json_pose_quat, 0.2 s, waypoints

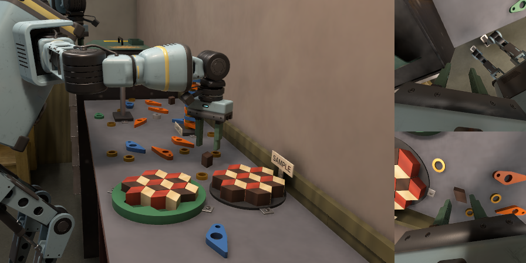R 290 -706 62, 0 -1 -100, -28 96 -1, 43. L 326 140 200, 0 1 -100, -87 -49 0, 43. Base. Camera -400 -1413 401, 65 70 -30, 75 -66 5
{"right": {"position": [0.290, -0.706, 0.062], "rotation": [0.002, 0.144, -0.990, 0.003], "gripper": 0.043}, "left": {"position": [0.326, 0.140, 0.200], "rotation": [0.003, -0.864, 0.503, 0.001], "gripper": 0.043}, "base": [0.000, 0.000, 0.000]}

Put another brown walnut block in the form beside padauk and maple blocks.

{"right": {"position": [0.290, -0.705, 0.060], "rotation": [0.001, 0.144, -0.990, 0.003]}, "left": {"rotation": [0.003, -0.864, 0.503, 0.000]}}
